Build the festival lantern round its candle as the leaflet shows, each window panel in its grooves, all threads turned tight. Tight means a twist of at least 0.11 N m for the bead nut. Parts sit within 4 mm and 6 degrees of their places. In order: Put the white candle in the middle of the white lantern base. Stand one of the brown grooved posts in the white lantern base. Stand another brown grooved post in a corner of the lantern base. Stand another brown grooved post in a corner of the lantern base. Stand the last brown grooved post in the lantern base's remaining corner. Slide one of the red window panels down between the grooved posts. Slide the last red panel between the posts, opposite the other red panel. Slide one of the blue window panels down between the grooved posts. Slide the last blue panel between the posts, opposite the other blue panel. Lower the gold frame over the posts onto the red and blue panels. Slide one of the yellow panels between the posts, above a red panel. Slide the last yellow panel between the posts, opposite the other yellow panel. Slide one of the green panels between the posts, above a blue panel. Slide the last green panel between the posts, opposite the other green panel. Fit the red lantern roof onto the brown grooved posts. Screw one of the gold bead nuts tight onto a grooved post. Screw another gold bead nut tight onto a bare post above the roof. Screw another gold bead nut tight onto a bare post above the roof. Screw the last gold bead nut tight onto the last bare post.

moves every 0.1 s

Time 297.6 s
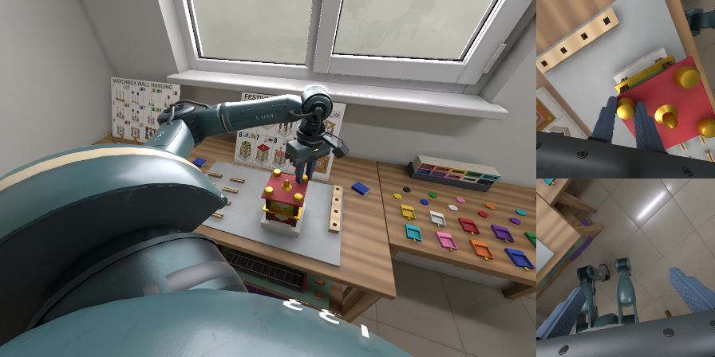C541 R593542246500600501567500426110e600499172 L522596353500600500407501462023e447553351 E548542

L500501501501560500500
L500501501500559500500
L500501501500557500500
L500501501501555499500e498496500
L501501501501545499500
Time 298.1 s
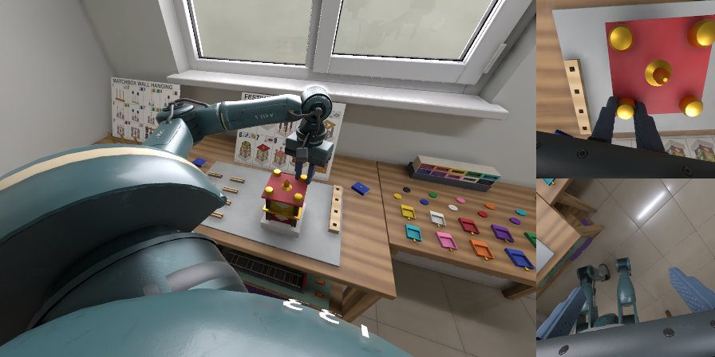C541 R593542246500600501567500426110e600499172 L522596353501600501422500563023e447552351 E548542

L500501500500533500500
L500501500500520500500
hold
hold
L500501500500501500510
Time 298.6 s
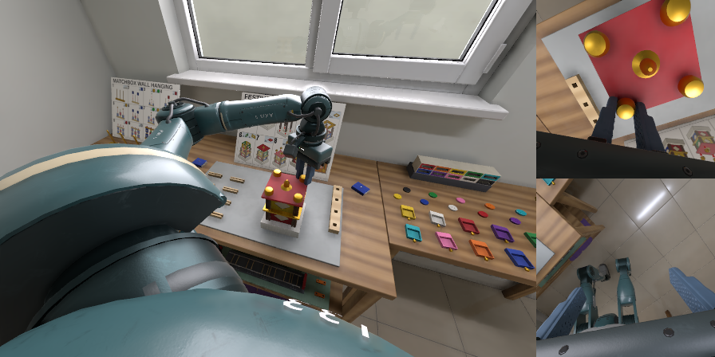C541 R593542246500600501567500426110e600499172 L522596353501600500439500580023e447552351 E548542

hold
hold
hold
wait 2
L500497500
L500493500
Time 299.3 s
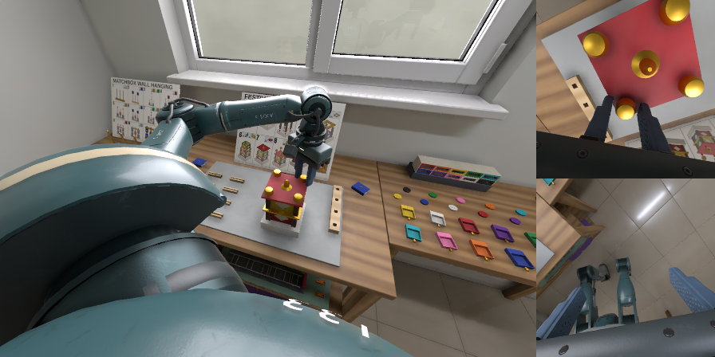C541 R593542246500600501567500426110e600499172 L522596353501600500440500580033e447552351 E548542

L500486500
L499480500500499500500
L493476500500496500500
L483475498500492500537
L466475496500485500500
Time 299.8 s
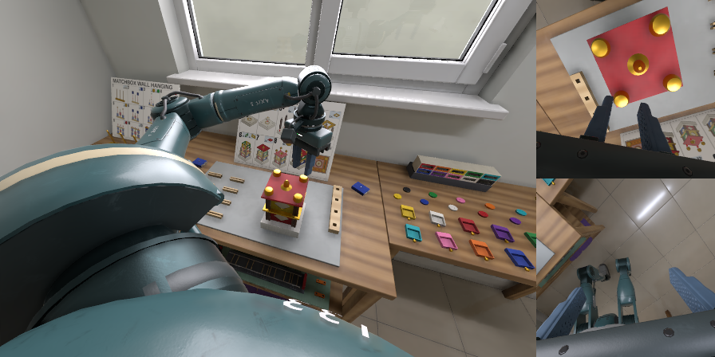C541 R593542246500600501567500426110e600499172 L518585353501600500435500576033e445549351 E548542

L451478495500479501500
L442485494500475501500
L438491492499473500500
L440496492499474500500
L446498493500476500500
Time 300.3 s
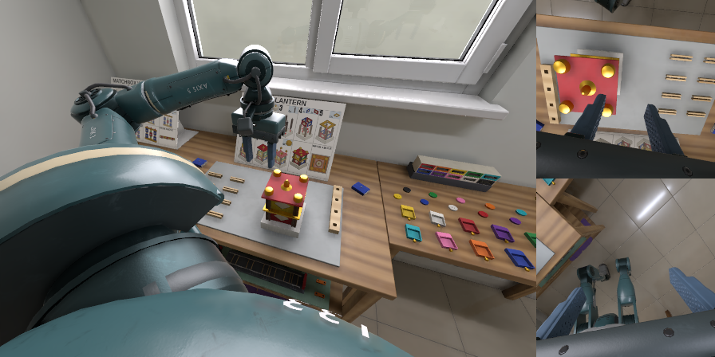C541 R593542246500600501567500426110e600499172 L488577349501600501408501540056e415541337 E548542

L460500495499482501500
L476500497499490501500
L490501499500495500500
L497501500
hold
